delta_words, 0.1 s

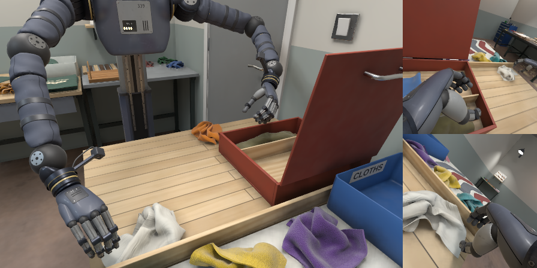R -203 454 369, 28 93 -24, 70 -37 -61, 44, tips 15 17 124, 21 76 125, 4 76 125, -12 77 122, -28 79 109. L 178 331 800, -70 63 -32, -42 0 91, 51, tips 15 -14 124, 21 -80 125, 4 -80 125, -12 -81 122, -28 -83 109. Base. Camera 1304, 0 46 89, 100 -1 0

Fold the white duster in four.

R down 8 near 1 tipaway 0t500500500i500500500m500500500r500500500l500500500 L left 31 down 2 away 7 tipnear 3 tipleft 8 open 1t500500500i500500500m500500500r500500500l500500500 B500500500
